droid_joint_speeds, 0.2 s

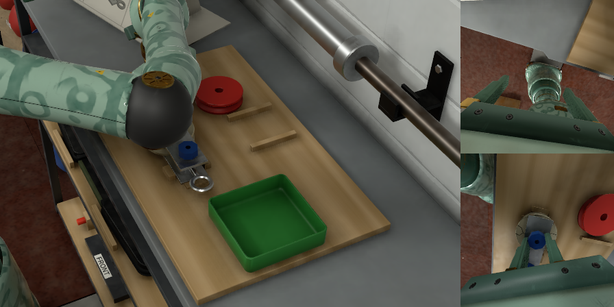R joints 95 49 -96 117 -129 98 106, 446 -199 73, 4 1 -100, 92 39 4, 31. L joints 120 43 -94 140 139 -103 127, 316 146 202, 0 0 -100, 0 -100 0, 110. Torso joints 286. Camera 14 -1127 909, 38 64 -67, 86 -50 2

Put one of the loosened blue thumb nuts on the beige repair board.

[0.21, -0.02, -0.25, 0.01, 0.19, -0.22, -1.93, 1.00, 0.00, 0.00, 0.00, 0.01, 0.00, 0.00, 0.00, 0.00, 0.000]
